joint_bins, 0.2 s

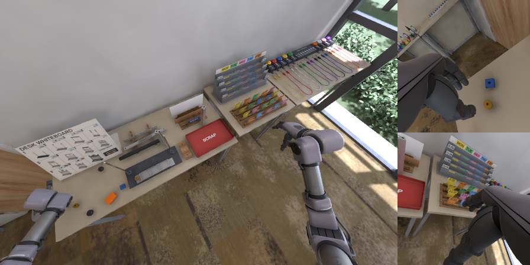R joints 8 35 117 30 -84 15, 500 -400 352, 0 0 -100, 100 0 0, 96, tips 15 -12 123, 26 105 124, 5 106 125, -16 106 122, -40 102 103. L joints -24 55 73 24 -71 119, 192 750 143, 0 0 -100, 47 -88 0, 40, tips 15 -19 125, 23 -74 126, 5 -74 126, -11 -40 66, -27 -38 60. Torso joints 597. Base. Head 0 63. Camera 223 0 950, 45 0 -89, 0 -100 0

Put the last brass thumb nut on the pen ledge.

128 128 128 128 128 128 255 128 128 128 128 128 128 128 128 128 128 128 128 128 128 128 134 128 121 130 128 125 106 128 128 128 128 128 128 128 128 128 128 128 128 128 128 128 128 128 128 128 128 128
